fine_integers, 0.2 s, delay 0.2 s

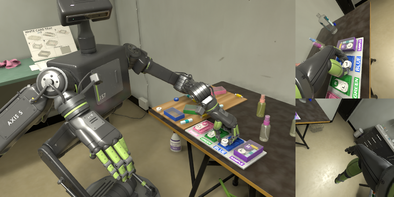R 381 -328 248, 0 0 -100, 100 0 0, 96, tips 15 -12 123, 21 106 124, 4 106 125, -13 107 122, -28 104 102. L 528 159 34, 0 0 -100, -99 -16 0, 22, tips 15 -28 124, 24 -65 126, 7 -64 125, -9 -40 64, -21 -39 58. Base. Camera 709 -628 620, -51 74 -44, 84 53 -8
38071,-32845,24831,-22195,-22190,4,9600,1493,-1202,12307,2112,10563,12425,394,10632,12533,-1255,10667,12163,-2815,10435,10224,52752,15912,3363,-23945,20333,-68,2155,1499,-2758,12438,2363,-6451,12573,654,-6376,12538,-947,-4045,6404,-2145,-3912,5789,0,0,0

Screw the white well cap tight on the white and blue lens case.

38077,-32870,24826,-22193,-22187,4,9600,1492,-1200,12307,2112,10562,12425,393,10631,12533,-1256,10666,12164,-2816,10434,10224,52746,15918,3346,-20381,23935,36,655,1663,-4103,12085,2269,-5556,12380,645,-5959,12380,-1045,-4043,6033,-2009,-3960,5495,-6,-1,0
